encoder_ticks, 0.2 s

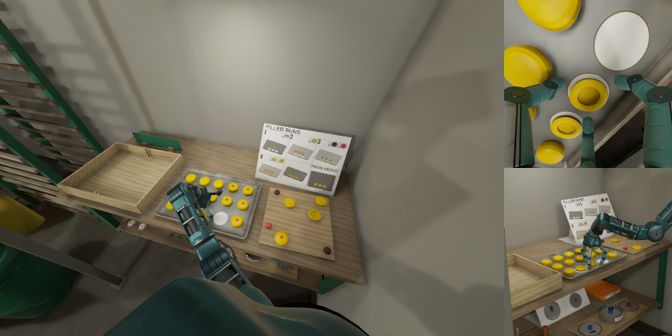R joints -83 34 77 -30 -84 -133, 195 511 821, 0 0 -100, -85 -53 0, 80, tips 0 -45 152, 44 25 152, -43 25 152. Torso joints 620. Base. Head 47 45. Camera 85 60 1518, 48 52 -71, 74 -68 0
1100,2434,2925,1703,1090,537,80,0,-45,152,44,25,152,-43,25,152,620,0,0,2048,2588,2561

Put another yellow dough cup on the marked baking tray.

1101,2448,2965,1702,1040,515,75,0,-45,152,40,23,153,-40,23,153,620,0,0,2048,2588,2561
